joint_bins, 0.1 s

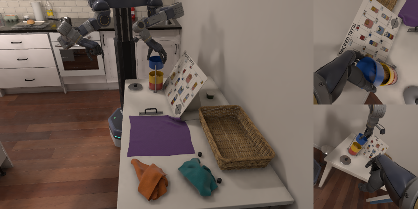R joints 86 67 -61 93 111 -95 -56, 399 -342 1100, 8 19 -98, 42 89 21, 38, tips 15 10 124, 15 84 126, 6 44 74, -10 40 66, -21 39 59. L joints 0 103 -104 81 76 -102 116, 493 23 1056, -10 10 -99, -76 -65 1, 96, tips 15 12 123, 21 -103 125, 4 -102 125, -13 -99 122, -27 -94 108. Torso joints 641. Base. Camera 1719 -556 1604, -75 36 -55, 43 90 0

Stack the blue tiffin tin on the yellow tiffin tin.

128 128 128 128 128 128 128 101 128 128 128 128 128 128 128 128 128 128 128 128 128 128 128 127 125 126 127 126 130 129 223 128 128 128 128 128 128 128 128 128 128 128 128 128 128 128 128 128 128 128
